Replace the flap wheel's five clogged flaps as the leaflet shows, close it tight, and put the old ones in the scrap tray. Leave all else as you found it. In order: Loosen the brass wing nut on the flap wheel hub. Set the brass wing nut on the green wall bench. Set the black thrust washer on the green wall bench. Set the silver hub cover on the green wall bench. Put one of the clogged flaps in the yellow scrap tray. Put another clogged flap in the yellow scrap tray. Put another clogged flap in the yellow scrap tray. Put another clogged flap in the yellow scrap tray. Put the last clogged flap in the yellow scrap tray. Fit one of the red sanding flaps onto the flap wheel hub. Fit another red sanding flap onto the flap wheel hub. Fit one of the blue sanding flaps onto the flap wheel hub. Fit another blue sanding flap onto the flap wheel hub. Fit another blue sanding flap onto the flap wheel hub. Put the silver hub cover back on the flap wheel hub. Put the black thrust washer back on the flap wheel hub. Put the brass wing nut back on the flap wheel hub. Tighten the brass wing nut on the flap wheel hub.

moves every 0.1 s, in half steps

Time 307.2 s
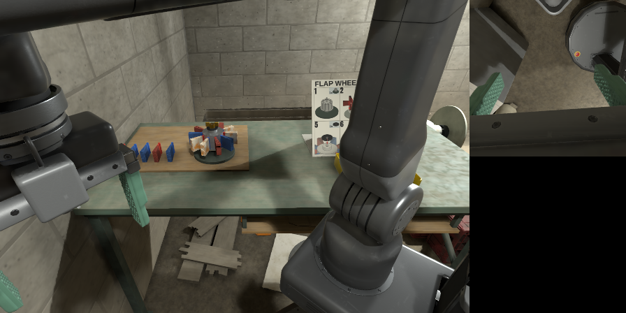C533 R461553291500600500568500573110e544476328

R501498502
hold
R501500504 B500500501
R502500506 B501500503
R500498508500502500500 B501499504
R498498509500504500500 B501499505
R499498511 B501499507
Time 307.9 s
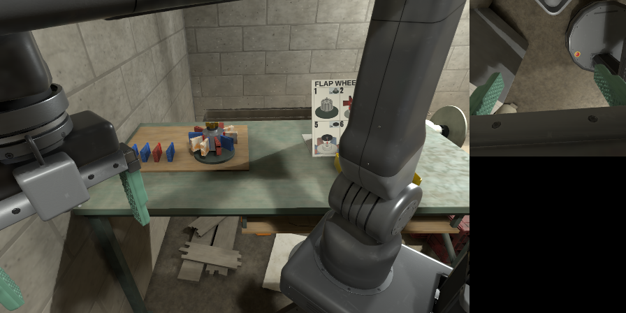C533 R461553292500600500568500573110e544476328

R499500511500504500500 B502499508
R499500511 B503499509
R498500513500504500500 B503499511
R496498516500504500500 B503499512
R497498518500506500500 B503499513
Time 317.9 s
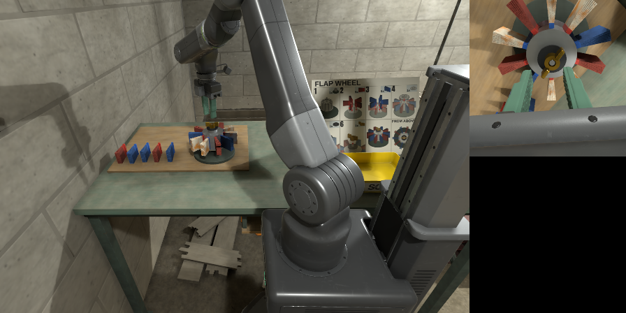C533 R474595474500600500563500422036e507492400

hold
hold
R507506494
R510516491500498500500
R508530493
R505538496
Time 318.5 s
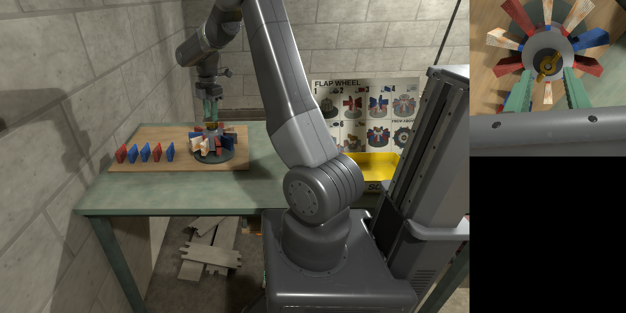C533 R475599473500600500563500423036e507493400

R501534498
R501522498502500499500
R501514498
R501508498
R502504499
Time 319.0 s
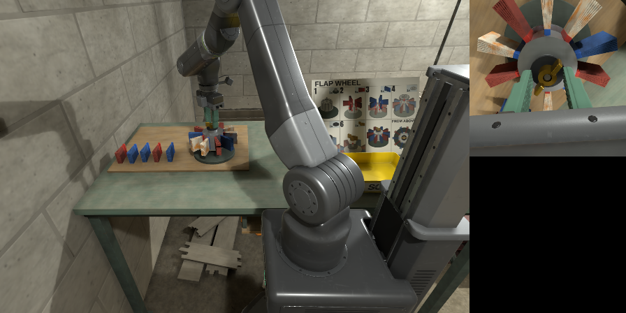C533 R475605473500600500563500423036e505494402

hold
hold
hold
R499498498500476500500
R499498498500448500500
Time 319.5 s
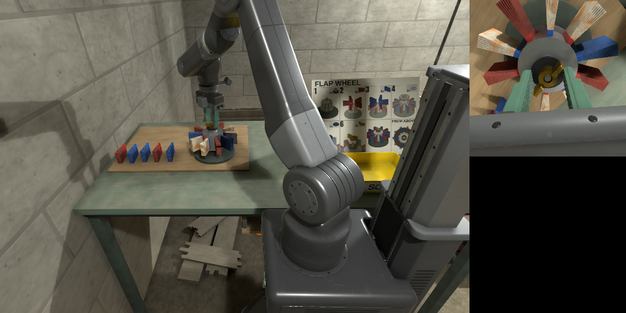C533 R475606473500600500572500431036e505495402

R501498498500424500500
R501498498500414500500
R501498498500424500500
R501498498500444500526
R501498498500470500500
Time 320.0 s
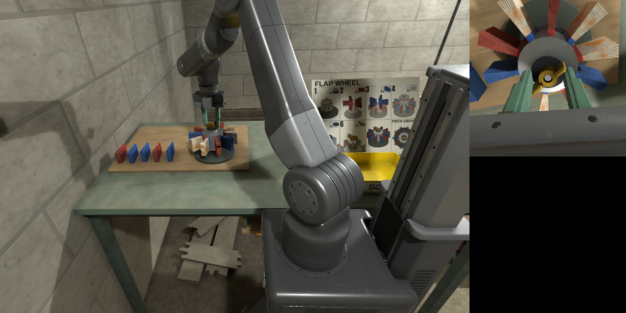C533 R475606473500600500599500486036e505495402

hold
hold
hold
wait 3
R513498496
R525498493
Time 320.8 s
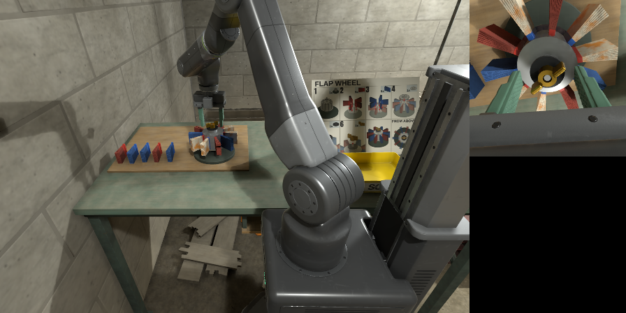C533 R476606473500600500599500487062e505494402

R520498477500502500500
R510498462500506500500
R517498458500508500500
R534498465500508500500
R545498483500508500500
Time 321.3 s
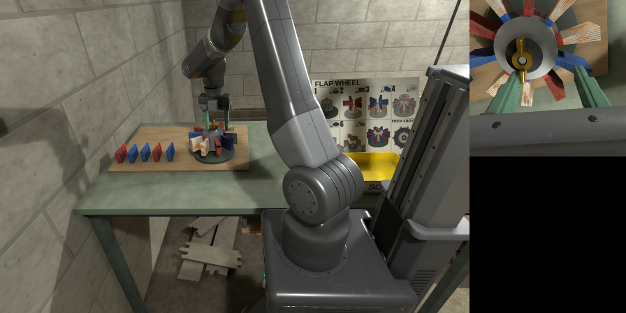C533 R482605465500600500598500482063e509490397

R548498499500508500500
R539498518500508500500
R526498532500508500500
R514498540500510500500
R506498542500510500500
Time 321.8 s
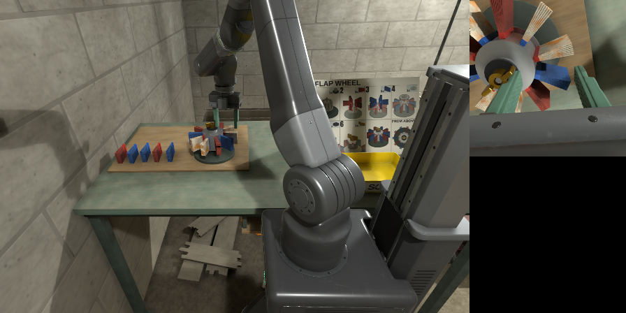C533 R490605471500600500597500475062e512491400

R488498537500508500500
R469498528502508499500
R456498513502508499500
R454498499502508499500
R461500480500508500500
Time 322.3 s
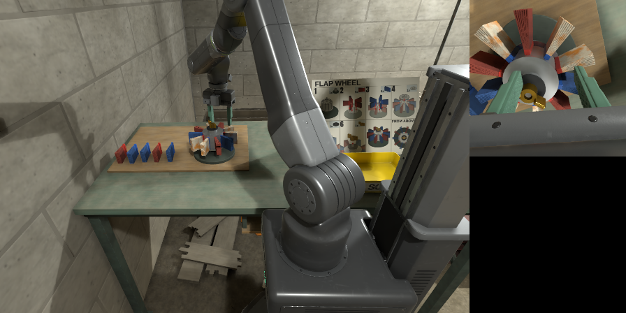C533 R483605477500600500595500469062e508494404

R470500463500508500500
R480498452500508500500
R487498450500508500500
R507498454501508502500
R526498461501508502500
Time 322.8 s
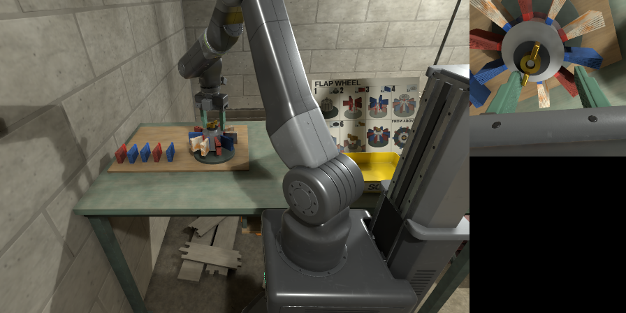C533 R478605466500600500592500461063e507491397

R540498474500508500500
R546498487498508499500
R542498507498508501500
R533498526500508500500
R523498537500508500500
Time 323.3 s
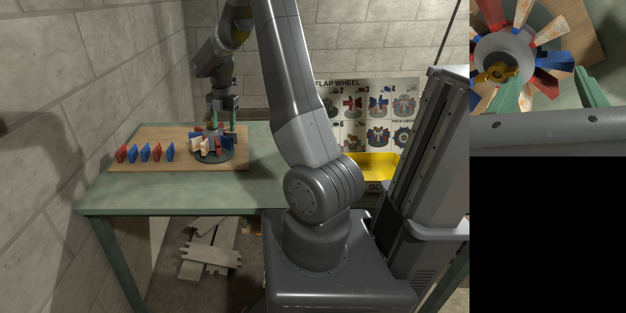C533 R487605465500600500589500454063e512489397

R516498539500508500500
R499498538502510499500
R479498535502510499500
R461498524500508500500
R453498510500508500500
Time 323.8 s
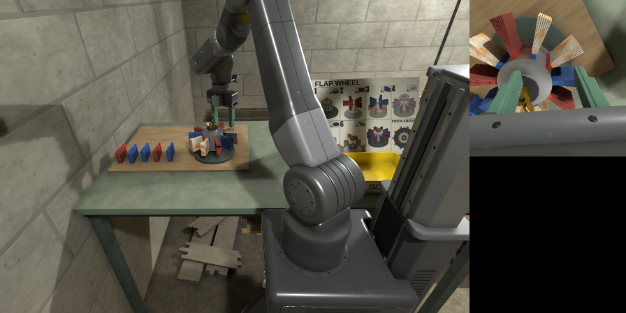C533 R485605474500600499585500447062e510493403

R457498488502508499500
R462498469502508499500
R469498459501508502500
R476498455501508502500
R497498455500508500500
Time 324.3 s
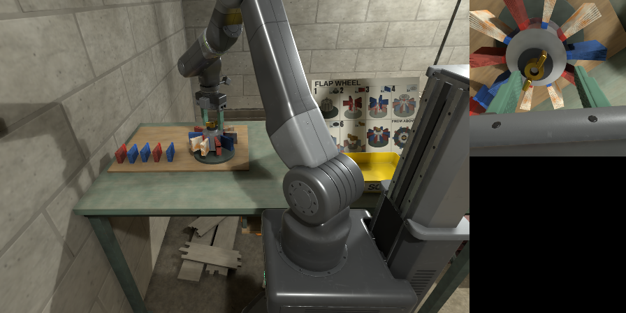C533 R476605468500600500580500441062e506492399

R516498456500508500500
R534498465500508500500
R541498477500508500500
R543498498498508501500
R540498515498508501500
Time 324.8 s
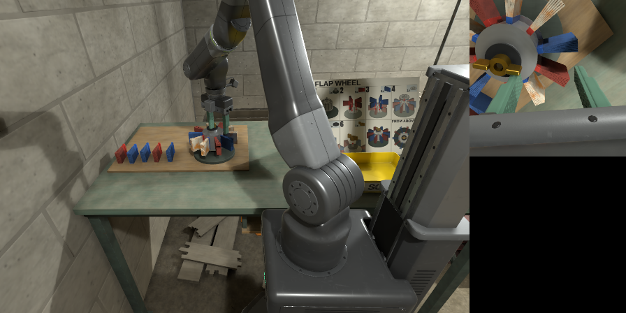C533 R482605461500600500576500435063e511488394

R534498530500508500500
R527498534502508499500
R507498540502510499500
R487498539499510498500
R468498532500508500500
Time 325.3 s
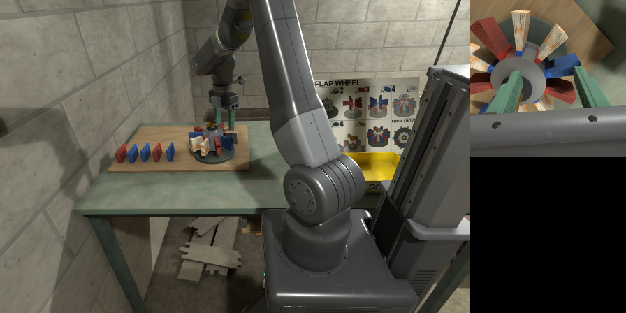C533 R487604470500600500571500429062e511491400

R460500520500508500500
R456498500502508499500
R456498479502508499500
R461498466501508502500
R468498461501508502500
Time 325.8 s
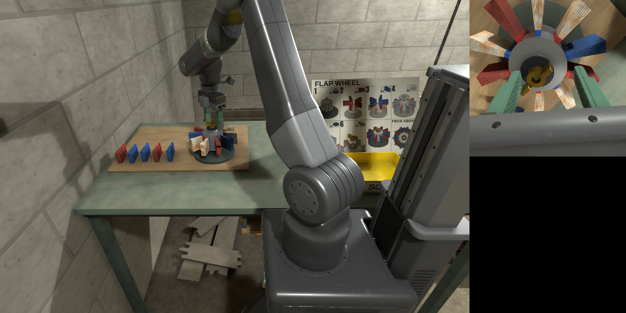C533 R477604470500600500565500424062e506492400

R485498456500508500500
R505498453500508500500
R525498457500508500500
R537498468500508500500
R542498488498508501500
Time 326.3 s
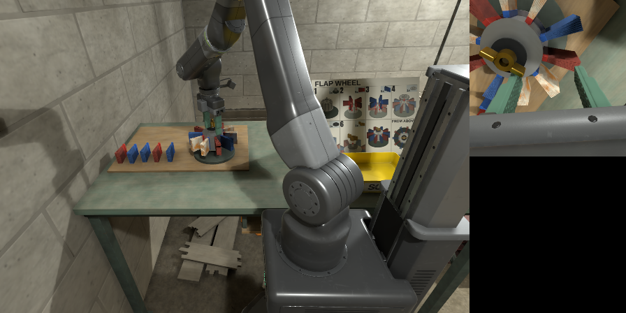C533 R478604460500600501559500419063e509488393

R542498507498508501500
R540498522500508500500
R535498527500508500500
R519498536500508500500
R498498542500508500500
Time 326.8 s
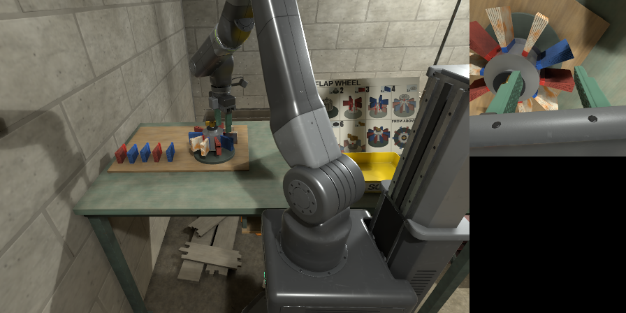C533 R487604465500600500553500415062e512489396

R478498540502508499500
R465498529502510499500
R457498509500510500500
R457498496500508500500
R466498499
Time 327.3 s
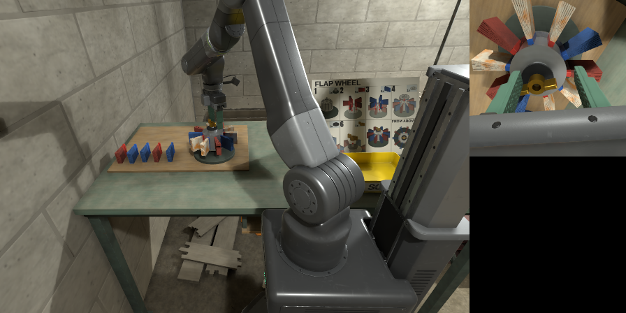C533 R478604471500600499546499411062e507493400

R479498512
R491500513
hold
R501498498
hold
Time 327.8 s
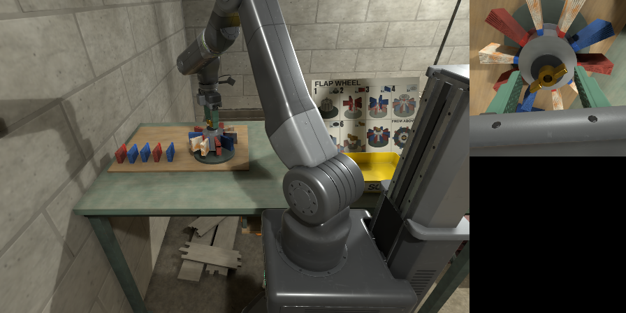C533 R475604473500600500546500411062e505494402

R501498498500496500500
R499498498500470500500
R500498500500440500500
R501500498500430500500
R501500498500438500500
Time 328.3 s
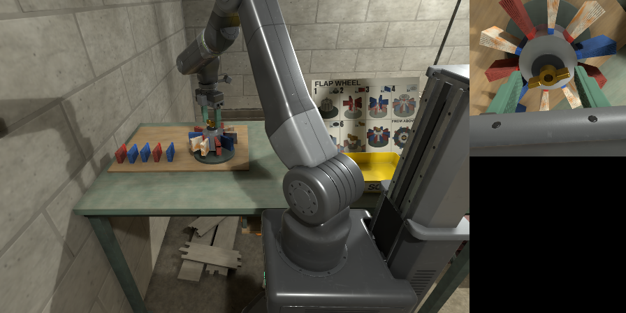C533 R475604473500600499574499432062e505494402

R501498498501462502500
hold
R502498499502498499500
R501498498502500499473
hold
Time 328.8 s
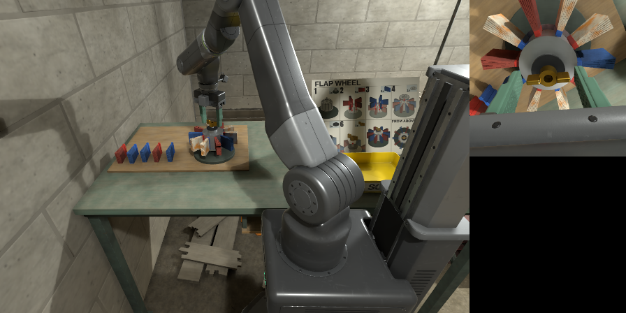C533 R475604473500600500584500446062e505494402

R501498498
hold
hold
hold
hold
hold
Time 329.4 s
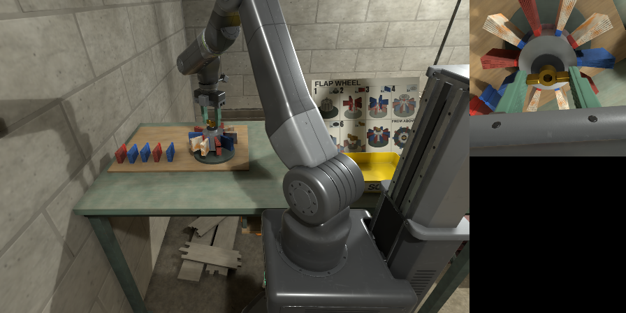C533 R475604473500600500584500446049e505494402

R501498498500472500500
R501498498500440500500
R501496498500416500500
R499496498500402500500
R499496498500396500500
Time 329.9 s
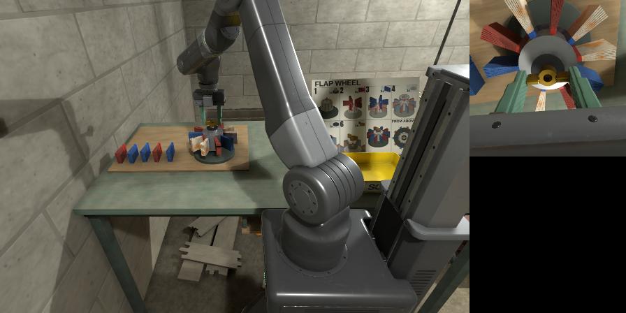C533 R475604473500600500600500499049e505494402

R499494498500398500500
R502496499500414500500
R502496499500434500500
R501498498500464500500
R499498498500488500500
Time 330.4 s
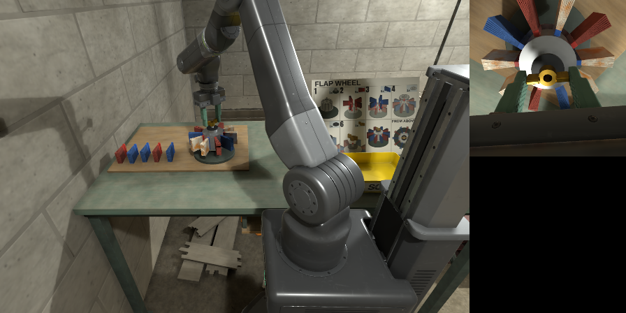C533 R475603473500600500578500563049e506494402

hold
hold
R499486498
R498474494
R484468475
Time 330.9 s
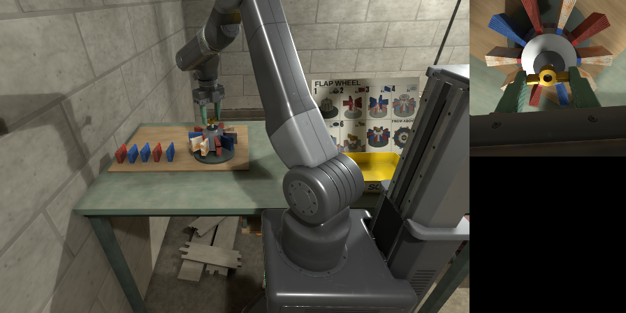C533 R475600472500600500578500563049e506493401

R470476455
R454500436
R447526426
R443542421
R445546420
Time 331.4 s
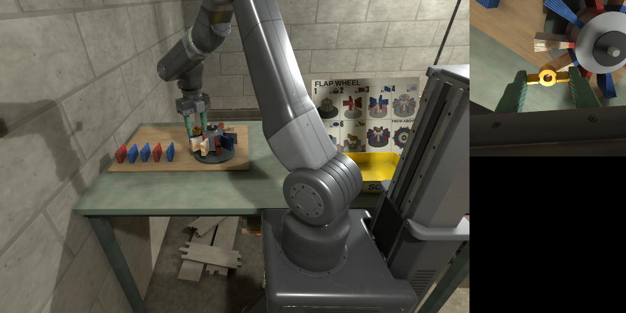C533 R463603457500600500578500563049e502491392

R446546422
R447546424
R447552426
R452560429
R459568439
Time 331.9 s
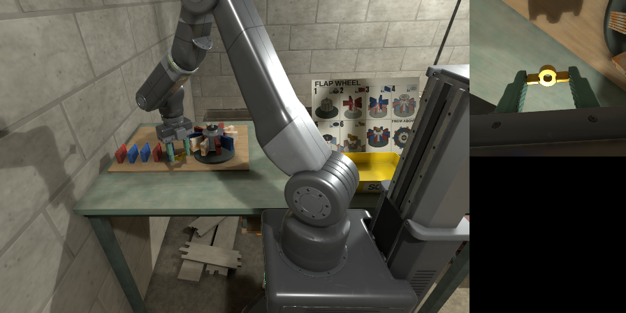C533 R448620435500600500578500563049e491494387

R466570449
R478564467
R491554482
R498540492
R501528496
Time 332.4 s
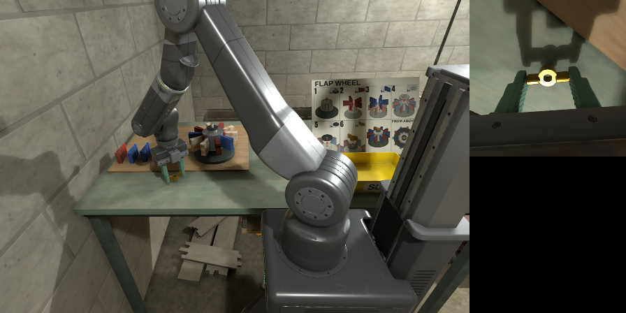C533 R443634429500600500578500563049e480501388

R501516498
R502510499500500500513
hold
hold
hold
